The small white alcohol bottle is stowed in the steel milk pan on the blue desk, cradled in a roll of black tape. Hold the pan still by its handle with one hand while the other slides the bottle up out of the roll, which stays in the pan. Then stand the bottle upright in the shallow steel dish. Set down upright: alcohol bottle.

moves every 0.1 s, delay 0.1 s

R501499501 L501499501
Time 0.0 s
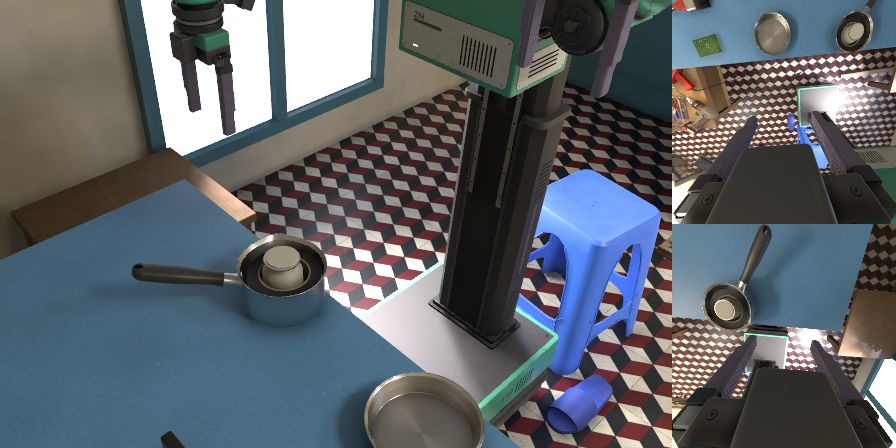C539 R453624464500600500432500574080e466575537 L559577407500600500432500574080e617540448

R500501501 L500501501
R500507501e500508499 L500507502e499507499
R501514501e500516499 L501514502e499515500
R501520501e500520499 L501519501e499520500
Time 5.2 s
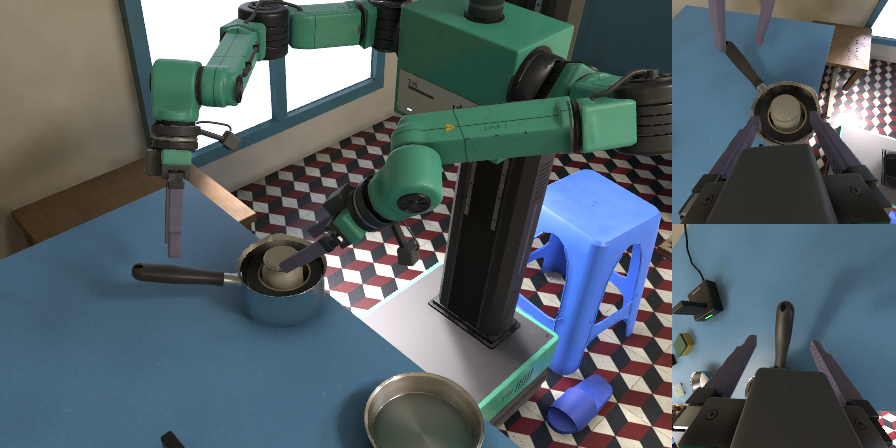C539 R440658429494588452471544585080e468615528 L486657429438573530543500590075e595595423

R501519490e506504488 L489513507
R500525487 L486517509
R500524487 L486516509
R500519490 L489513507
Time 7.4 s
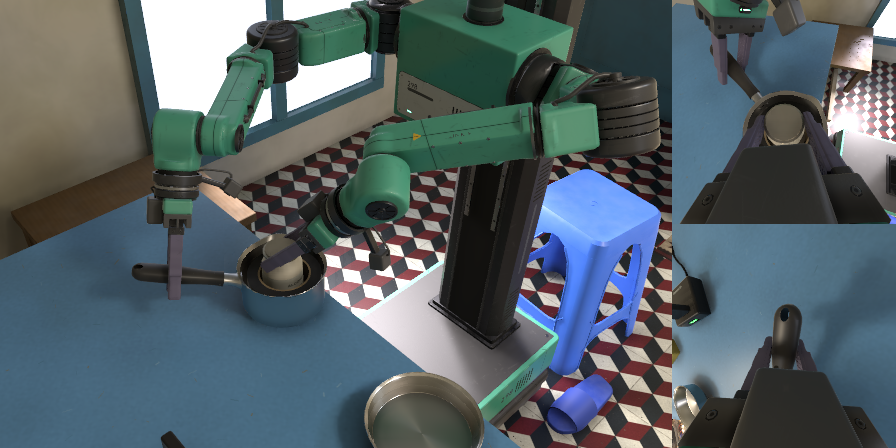C539 R440673421494588453471544585031e472620519 L478662433439573530544500590055e585596423

L503454499
L509455491
L516460481500499501500
L523473471500497501500
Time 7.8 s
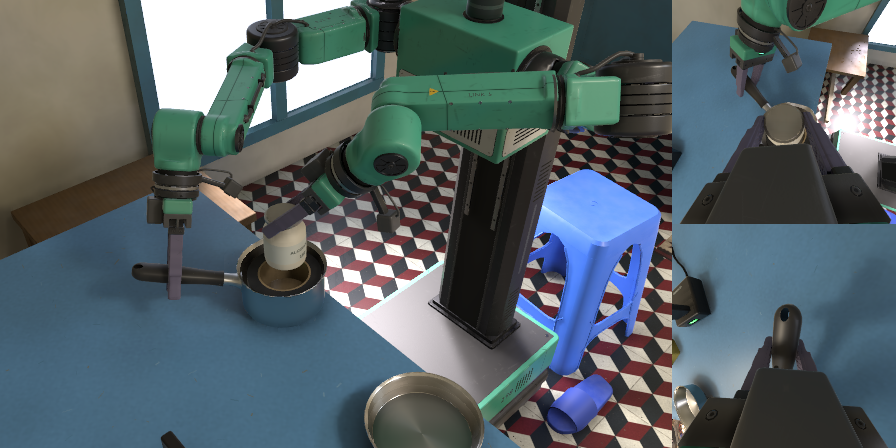C539 R440673421493588453471544585031e472620519 L481641429438573530543500590055e592591424

L529486464500496500500
L531494460500495500500
L531499459500494500500
L532500459500493500500
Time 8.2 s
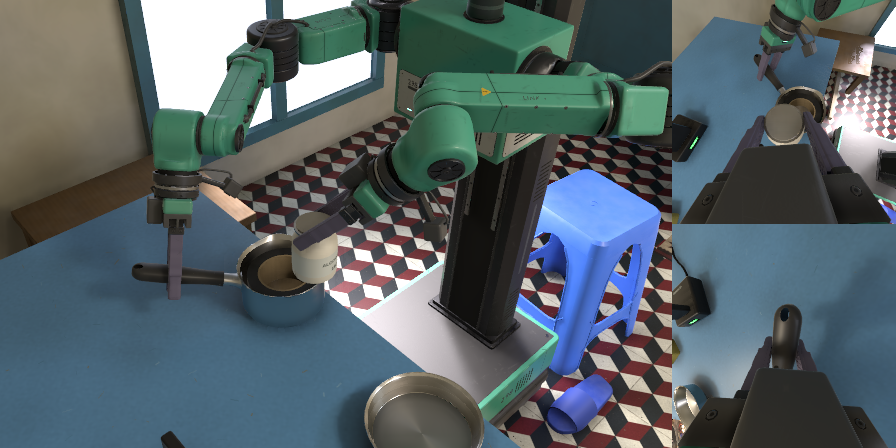C539 R440673421494588453471544585031e472620519 L493637414436572526537500593055e600594424

L532499458499493500500
L532500459499494499500
L532500459500494499500
L531500459500493500500
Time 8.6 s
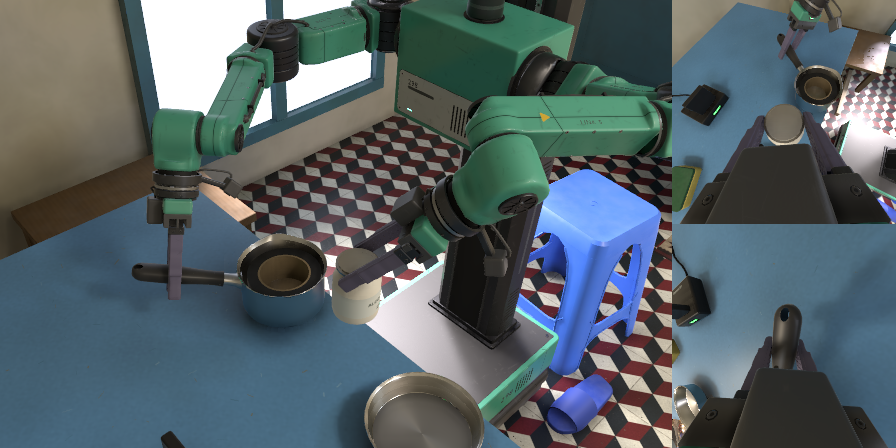C539 R440673421494588453471544585031e472620519 L506638396434573520528500596055e609599423

L531501460500493500500
L531506461499494500500
L530514463499494500500
L524526470
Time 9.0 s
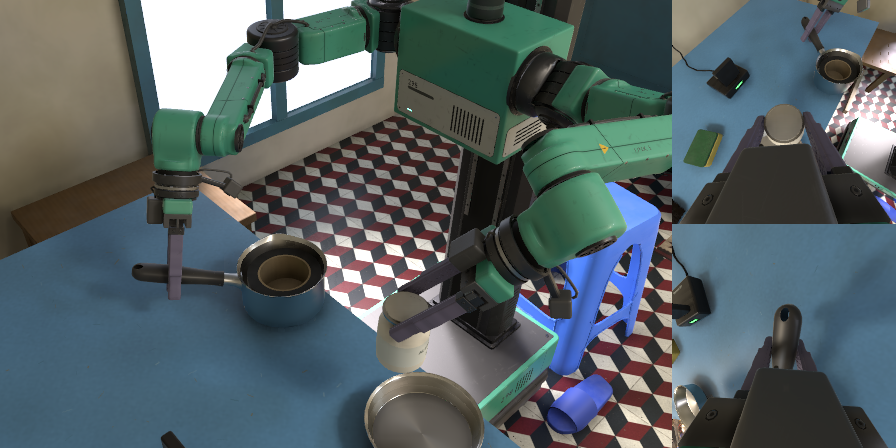C539 R440673421494588453471544585031e472620519 L522641375432572512518500598055e613603423

L517534480500498500500
L508531491
L503522498
L501510502
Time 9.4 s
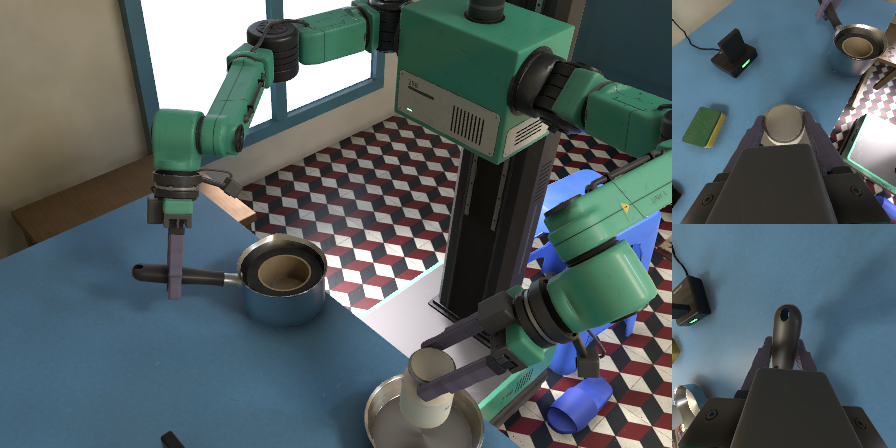C539 R440673421494588453471544585031e472620519 L526654369432572511516500599055e612607422

hold
L500498502
hold
hold
hold
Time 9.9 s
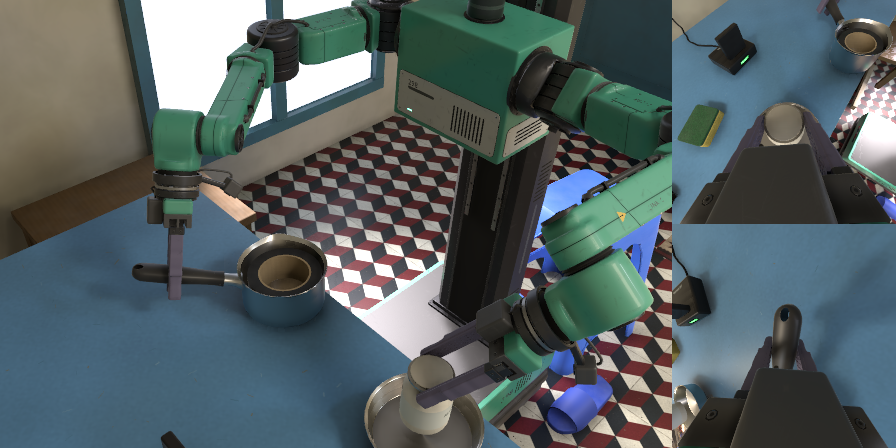C539 R440673421494588453471544585031e472620519 L526655369432572511516500599055e612607422

hold
L500497503
hold
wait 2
L501503502
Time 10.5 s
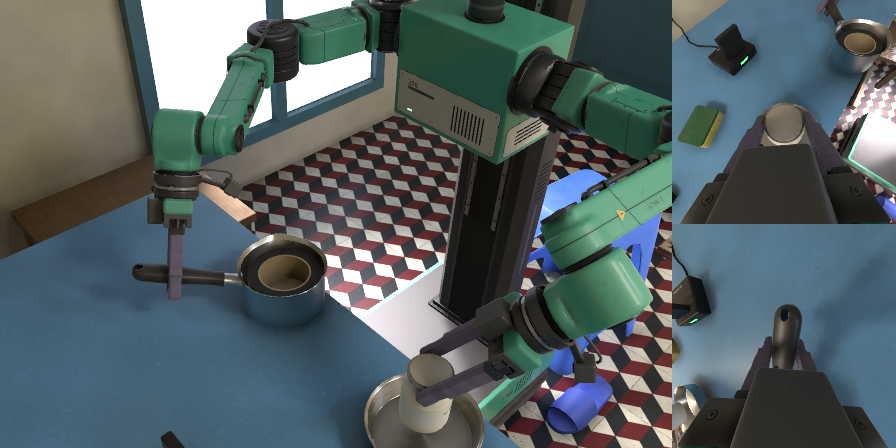C539 R440673421494588453471544585031e472620519 L526655370432572511516500599055e612607422

L501509502
L500514502
L500516501
L501514502
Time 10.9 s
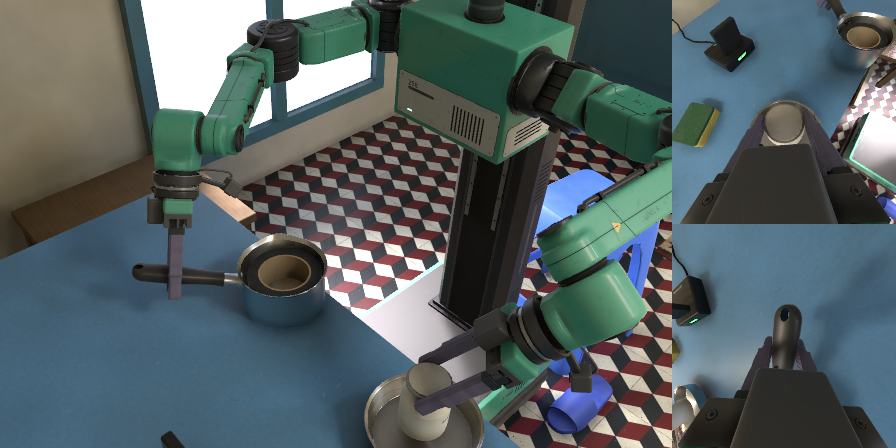C539 R440673421494588453471544585031e472620519 L526660370432572512516500599055e612608422

L501510502
L501506502
L500503501e495497499
Le494495499
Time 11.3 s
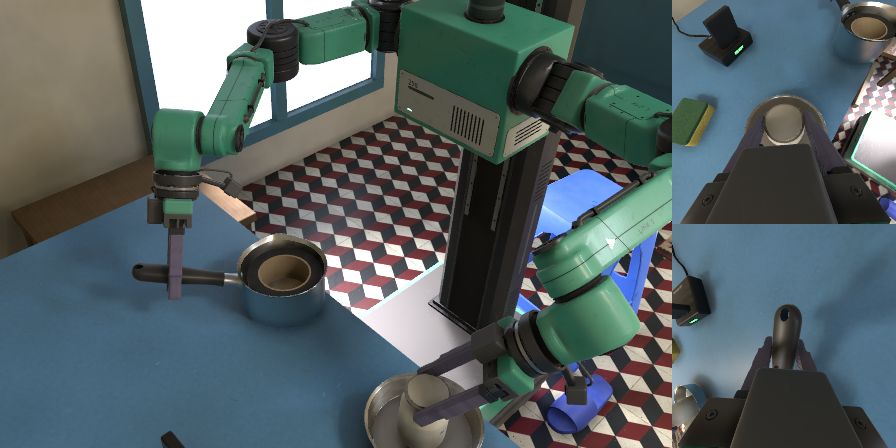C539 R440673421494588453471544585031e472620519 L526665370432572511516500599055e612609422

hold
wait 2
R501498502500500500533 L501499502500500500525
hold
hold
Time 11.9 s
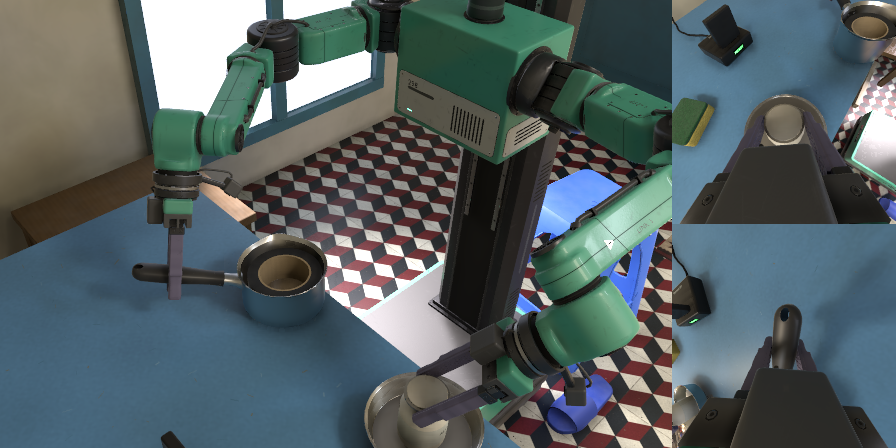C539 R440673421494588453471544585031e472620519 L526665370432572511516500599055e611608422

hold
hold
R500500502
R500497503 L502496501
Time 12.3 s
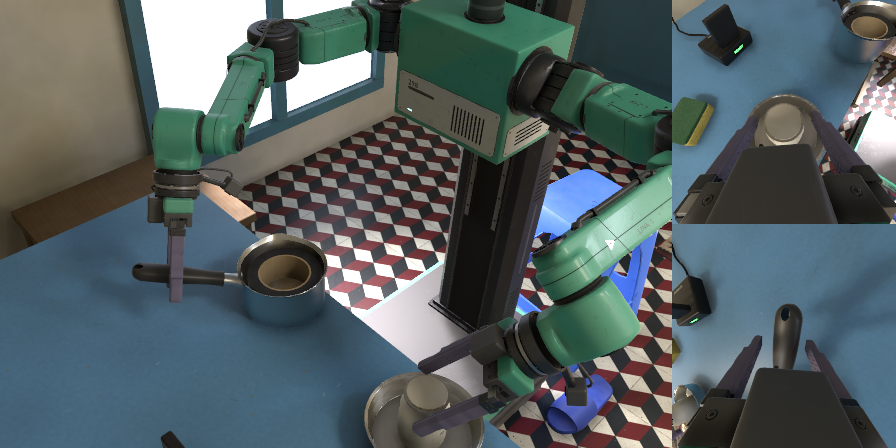C539 R440673421494588453471544585064e472620519 L526665370432572512516500599080e611608422

R501492506 L507491500
R502483510 L514480499
R502473515 L521468499
R503466518 L524460499
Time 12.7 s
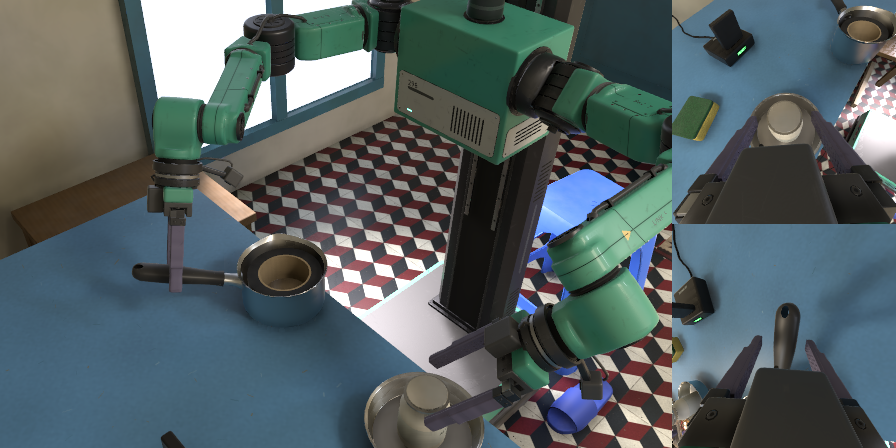C539 R440666424493588453471544585064e470617524 L532657369432572511516500599080e615608423

R503463517 L522457499
R502463514 L516463499
R501464511 L510474499
R501469507 L505484500
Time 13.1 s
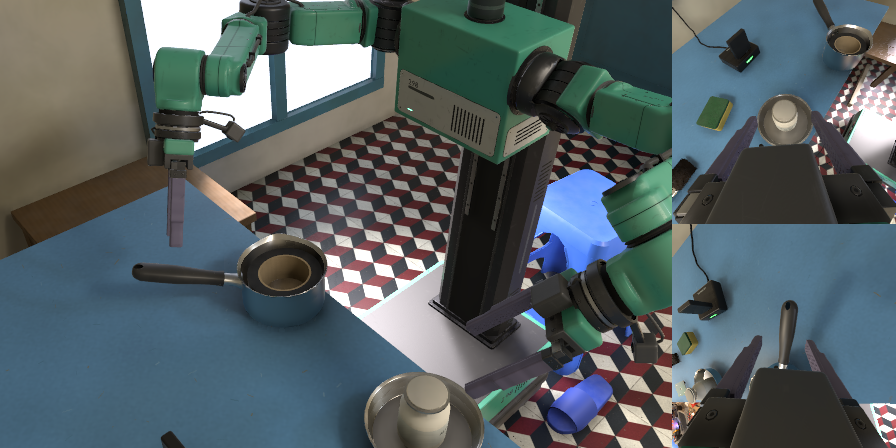C539 R441650430493588452471544585064e468611529 L539642368432572511516500599080e618606425

R501478505
R501487504
Re501496498
hold
